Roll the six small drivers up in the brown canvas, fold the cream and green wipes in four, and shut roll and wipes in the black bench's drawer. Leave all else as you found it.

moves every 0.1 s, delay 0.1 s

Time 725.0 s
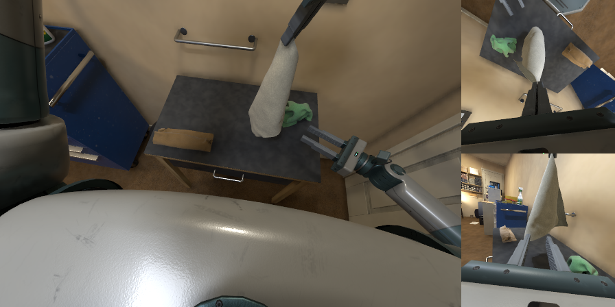C565 R565632331421506561561500579040e648606213 L534571359480592533415500448002e467481328

R500500505501496500500 L497499502508516504500
R500500504e495509508 L497498501508516504500e498492493
R500500504500496500500e495510508 L497499501508516503500
R500500505500496500500e494511508 L497499501508517502500
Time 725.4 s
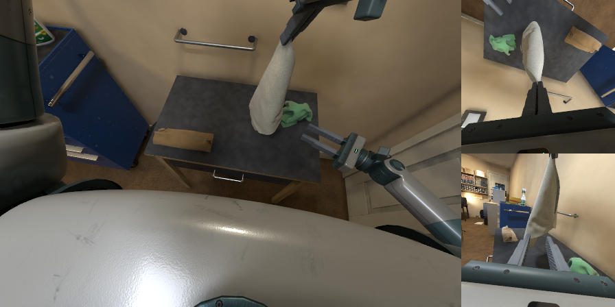C565 R565633333418505557558499582040e647609215 L533571360483588545407500465002e466479326

R499500505500496501500e494510509 L496499501509517502500
R499500505500496501500e494510509 L496499502509517502500
R500501504500496500500e494510509 L497499502509516501500
R500500505500496500500e496508510 L497499502508516500500
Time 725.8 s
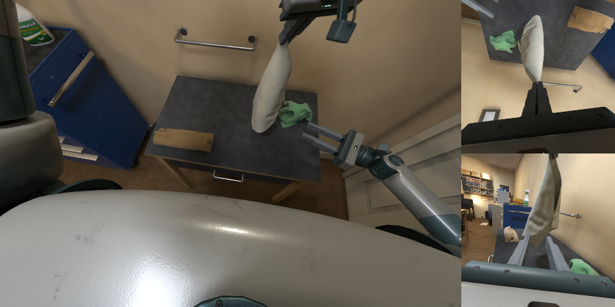C565 R566633335416505553553499585040e645613218 L532571361491582557401500484002e464476324

R500500505500497500500 L497499502509516500500
R500500505501497500500 L496499502509516500500
R500500505501496500500 L496499501509516500500
R500500504500496500500 L497499501509516500500
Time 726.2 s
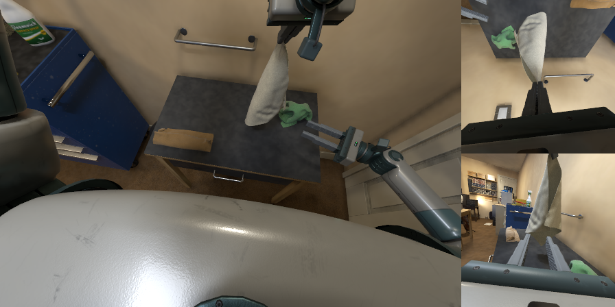C565 R566634337413504550550499587040e644615221 L532571362502575566400500502002e459474323

R500500504500496500500 L497499501508516500500
R500500504500497500500 L498499500507514499500
L498499499505511499500
R499499501500499500500
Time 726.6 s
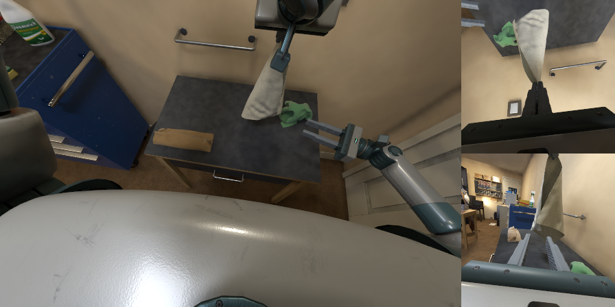C565 R566634338411504546546499589040e644616225 L531571363515569571402500521002e453474324

L499499499502503500500
hold
hold
hold
